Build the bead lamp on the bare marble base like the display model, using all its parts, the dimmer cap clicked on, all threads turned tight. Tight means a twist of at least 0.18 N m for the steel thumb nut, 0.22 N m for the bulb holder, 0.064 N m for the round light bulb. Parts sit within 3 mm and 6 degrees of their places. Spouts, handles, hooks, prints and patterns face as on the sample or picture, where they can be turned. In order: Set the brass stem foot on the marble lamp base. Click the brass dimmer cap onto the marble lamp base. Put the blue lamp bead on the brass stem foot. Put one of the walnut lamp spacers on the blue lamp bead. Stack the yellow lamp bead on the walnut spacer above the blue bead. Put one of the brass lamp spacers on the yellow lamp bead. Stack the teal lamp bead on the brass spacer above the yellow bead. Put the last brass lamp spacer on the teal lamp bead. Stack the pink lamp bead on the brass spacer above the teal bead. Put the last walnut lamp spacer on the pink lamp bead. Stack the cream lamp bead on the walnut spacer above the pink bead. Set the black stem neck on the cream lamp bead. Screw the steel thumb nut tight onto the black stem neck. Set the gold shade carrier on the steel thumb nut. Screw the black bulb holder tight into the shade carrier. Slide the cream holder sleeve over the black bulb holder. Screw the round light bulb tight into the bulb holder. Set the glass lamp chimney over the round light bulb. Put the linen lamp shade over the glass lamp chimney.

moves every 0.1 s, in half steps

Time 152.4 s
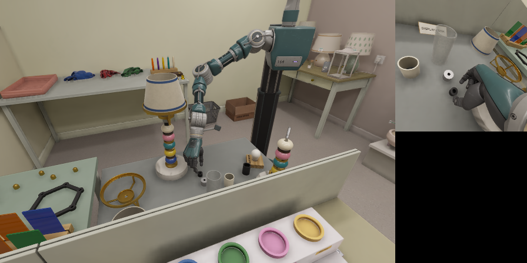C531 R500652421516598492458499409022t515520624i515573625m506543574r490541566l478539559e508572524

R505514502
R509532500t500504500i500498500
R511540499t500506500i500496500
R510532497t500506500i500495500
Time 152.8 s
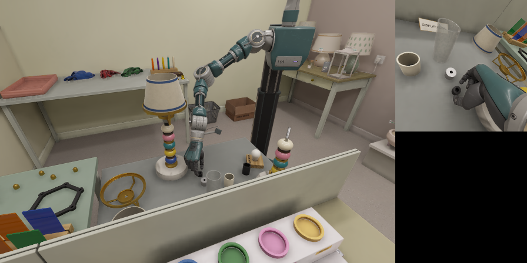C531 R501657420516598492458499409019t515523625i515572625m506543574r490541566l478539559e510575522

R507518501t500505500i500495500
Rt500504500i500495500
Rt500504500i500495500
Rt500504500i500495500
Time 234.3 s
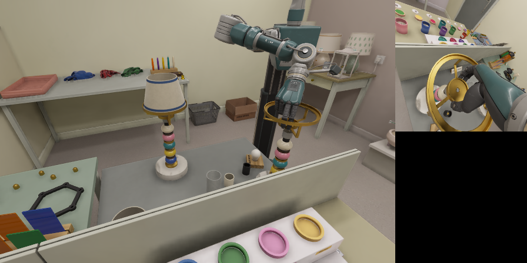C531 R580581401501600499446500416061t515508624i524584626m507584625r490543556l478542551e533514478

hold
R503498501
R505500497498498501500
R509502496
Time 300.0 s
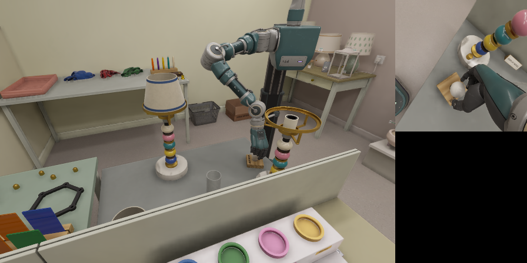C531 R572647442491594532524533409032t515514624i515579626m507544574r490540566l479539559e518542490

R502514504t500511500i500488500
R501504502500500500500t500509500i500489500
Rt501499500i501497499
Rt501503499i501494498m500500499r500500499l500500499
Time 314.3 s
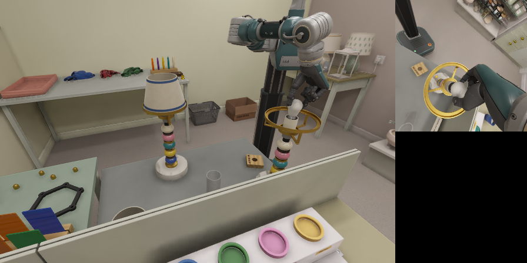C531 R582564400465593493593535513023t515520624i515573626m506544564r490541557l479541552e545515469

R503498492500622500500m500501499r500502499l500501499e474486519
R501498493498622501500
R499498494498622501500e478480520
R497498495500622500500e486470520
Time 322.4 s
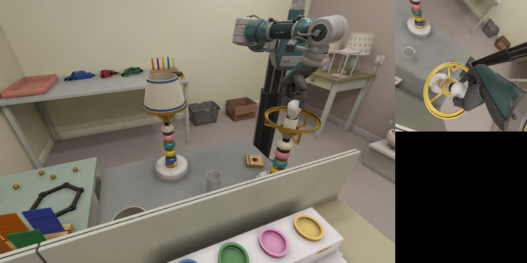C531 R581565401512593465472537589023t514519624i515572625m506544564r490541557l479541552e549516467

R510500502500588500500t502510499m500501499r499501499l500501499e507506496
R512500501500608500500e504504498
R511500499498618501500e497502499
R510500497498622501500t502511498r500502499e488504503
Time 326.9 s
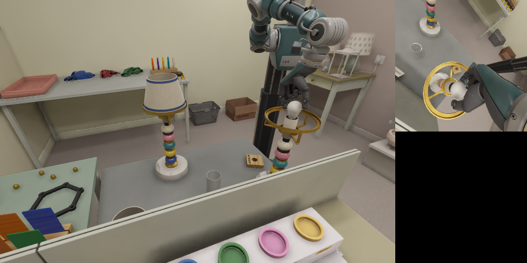C531 R581565401520593469450537578037t515511624i515582626m506544574r490541566l479540559e562491471

R496500497501414502500e445542496
R496498495500398500500e445540500
R497498495500392500500e453530505
R501498493500390500500
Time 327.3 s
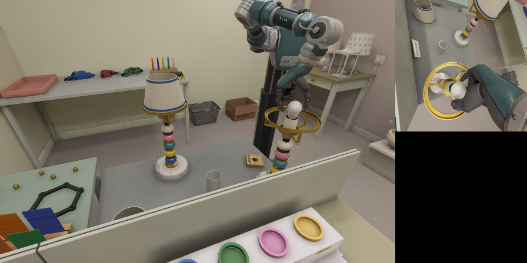C531 R581566400534593485415537538037t515511624i515582626m506544574r490541566l478540559e551498472

R504498494498390501500
R505500493498390501500
R506500495500390500500e472510511
R506500495500390500500e476510510
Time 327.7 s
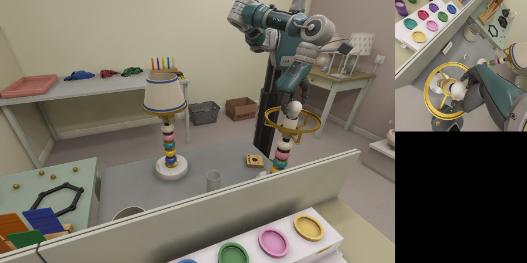C531 R581566399532593516417536458037t515511624i515582626m506544574r490541566l478540559e545500475

R507498496500390500500e473516509
R510498497500396500500t500504500i500497500e476522505
R509498500498412501500t500509500i500491500e481520503
R507500501498434501500t500512500i500488500e486518503
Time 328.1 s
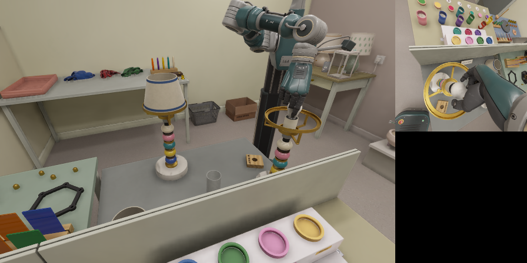C531 R581565399515594532459535416034t515513624i515581626m506544574r490541566l478540559e540503476

R505498502500464500500t500511500i500488500
Rt500502500i500494500
Ri501495499
R502500504t500506499i501491498m500500498r500500498l501500499
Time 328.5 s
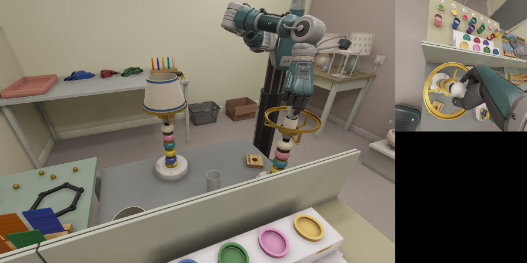C531 R581565399508594534479535409025t515518625i515573626m506544574r490541566l478540559e539504476

R502500504500506500500t500510498i501489497m500500497r500500497l501500497
R500500504500522500500i501490498m500500497
R498498505500542500500t500512498i501489498m500500497r500500497
R496498506498560501500m500500497r500500497l500500498
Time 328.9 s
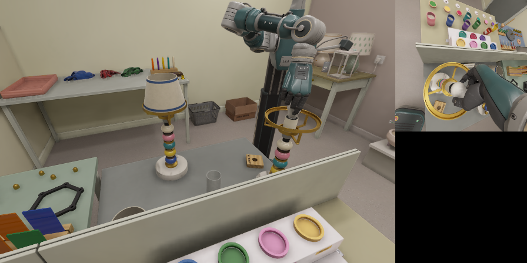C531 R581566399513594533466535413023t515519624i515572625m506544570r490541562l479540556e540503476

R496498506498568501500i501488498m500500497l500500498e518482496
R498498505500562500500m500500497r500500497l500500498
R500500504500546500500m500500497l500501498
R500500504500524500500m500500497r500501497l500501498
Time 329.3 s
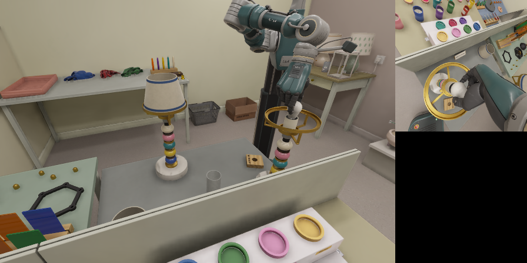C531 R581566399526594524433535434023t515519624i515572626m506544567r490540559l479540554e542500476

hold
Rm500501497l500501498
Rt500511498r499501498
R502498504500506500500t500514497i502485496
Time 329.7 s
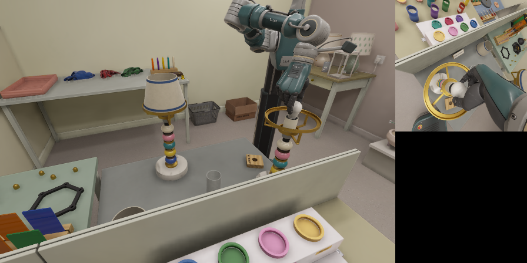C531 R581566399526594523431535437024t515519624i515572626m506545563r490541557l478541552e542500476

R502498504500520500500t501518496i503481495r499501499
R501498506501532502500r500501500
R501498506501538502500t501519496
R501498506500540500500
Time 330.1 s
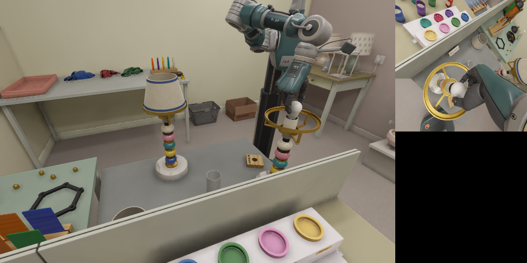C531 R581566399530594518420535451023t516519624i515571625m506545563r490542556l478542551e544500475

R501498506500540500500e514496493
R501498506500540500500
R501498506500540500500
R501498506500540500500
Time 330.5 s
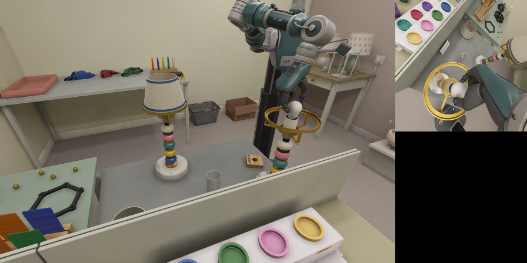C531 R581566399535593508410536476023t514520624i516571626m506545563r490543556l478542551e546499474

R502498508500538500500
R504498507500538500500
R504498507500540500500e516498492
R504498507500538500500t504518496r500501499e518498491
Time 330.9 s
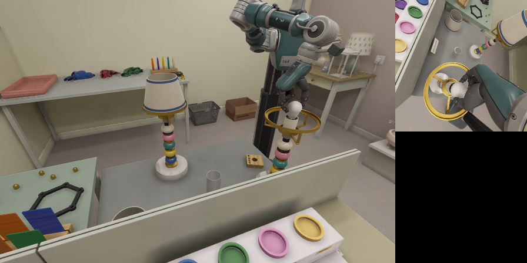C531 R580566400536593500407536499023t513520624i516571626m506545563r490543556l478542551e548499473

R504498507500528500500
R503498505502518499500
R502498504500496500500t507518496
hold
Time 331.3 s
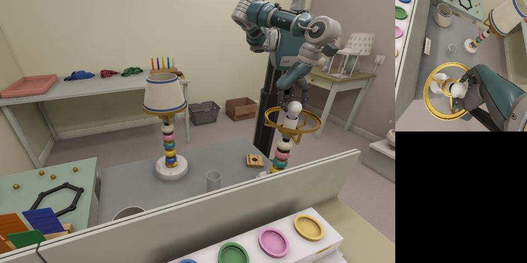C531 R580566400535593494408536513023t512519624i517571626m506545563r490543556l478541551e549498473

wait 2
R503498501500500500500t507519496
Rt505512498i500488497
Rt501503500i500497500
Rt500499500i500501500
Rt500499500i500501500
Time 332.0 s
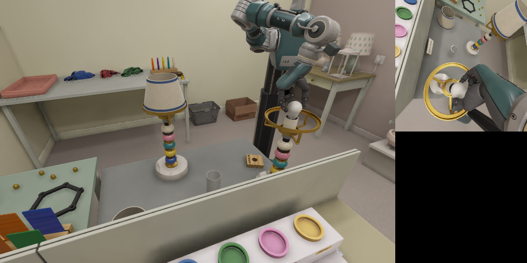C531 R580566400535593495407536510026t513518624i516573626m506545563r490543556l478541551e549498473

Rt500498500i500502500
Rt500498500i500502500
Rt501494500i500508500m500499503r500499502l500499501
Rt502494500i500508500m500499507r500496504l500499504
Ri499507500m500498507r500499505l500499503
Rm500499507r500499503l501499505
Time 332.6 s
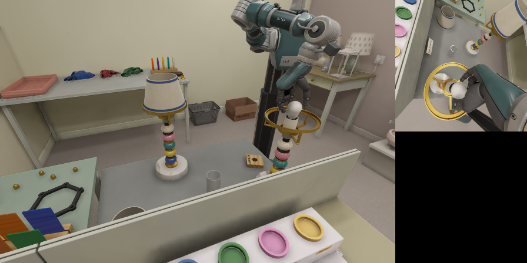C531 R580566400536593495407536510036t514511624i516581626m506543569r490540559l478540554e549499473

Rt501500500m500500505r500501505l500500503
Rl500500503
Rm500501502l500500502
Rr500500502
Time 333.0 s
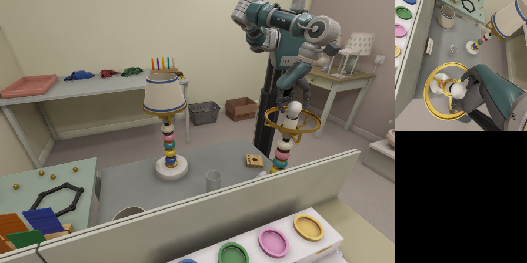C531 R580566400536593495407536510036t515511624i515582626m506544574r490541564l478540558e549499473

hold
Rr500499501l501500501
Rr500499501
hold
Rl500499501
hold
R501500502
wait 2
R502498504
hold
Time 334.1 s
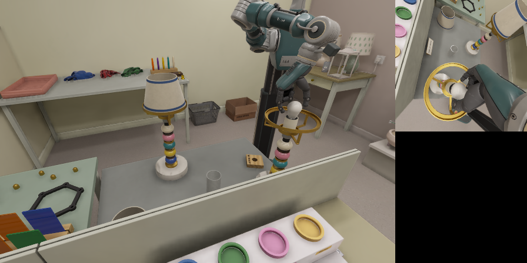C531 R580566400536593495407536510036t515511624i515582626m506544574r490540566l478539560e549499473

R500484500
R498466496501500502500t500498500i500501500
R487452486501498506500t500493500i500507500
R472450474502496513500t500492500i500508500
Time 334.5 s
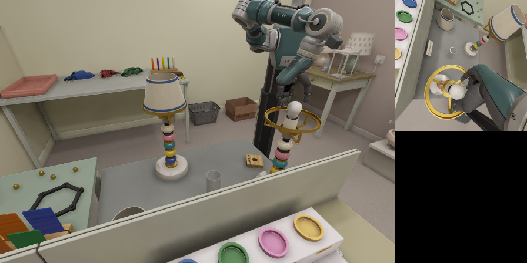C531 R579560398534594495407534510039t515509624i515584626m506544574r490540566l478539560e550497473

R442470468501494515500
R416502470502490517500e503514492
R395534480501486515500e472532498
R386554491498486514500e452540506
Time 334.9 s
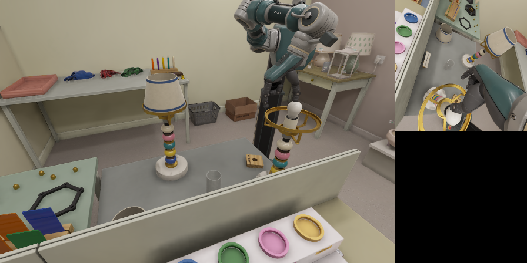C531 R562559392524597499403524504049t515503624i515590626m506544574r490540566l478539560e550499472

R387570502497484513500e435554512
R394578505499484512500e440556514
R402586504499482512500e452556510
R408594503499482512500e455564513
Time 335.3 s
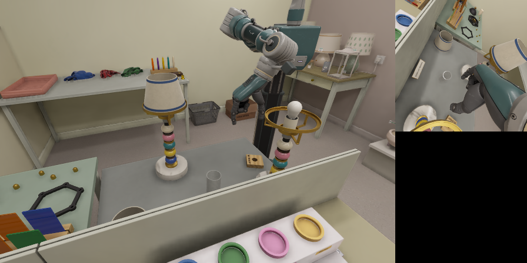C531 R538575392516599500402516492049t515503624i515590626m506544574r490540566l478539560e538510475

R418602500497480513500
R426610499497480513500
R437616495497478513500
R449622492495478512500
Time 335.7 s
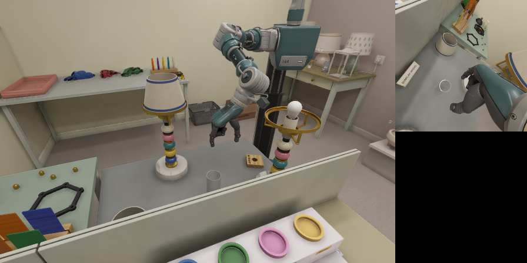C531 R523595391508600501402508480049t515503624i515590626m506544574r490540566l478539560e532523476

R463618489495482512500
R476608492495484509500
R488586495496488506500
R496560497
